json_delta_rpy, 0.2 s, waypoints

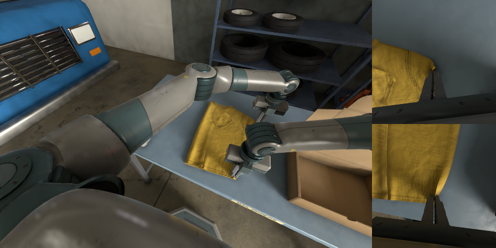R 389 -63 15, 0 0 -100, 8 -100 0, 4. L 689 -113 18, 0 1 -100, 9 -100 -1, 3. Base. Head 25 50. Camera 126 31 571, 58 27 -77, 42 -91 0

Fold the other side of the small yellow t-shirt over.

{"right": {"position": {"x": 0.2, "y": 1.5, "z": 7.2}, "rotation": {"roll": -0.8, "pitch": 0.2, "yaw": 0.0}, "grip": 0.01}, "left": {"position": {"x": -0.4, "y": 6.5, "z": 24.1}, "rotation": {"roll": -0.8, "pitch": 0.0, "yaw": 0.0}, "grip": 0.00}, "base": {"forward": 0.0, "left": -0.1, "turn_left": 0.0}}
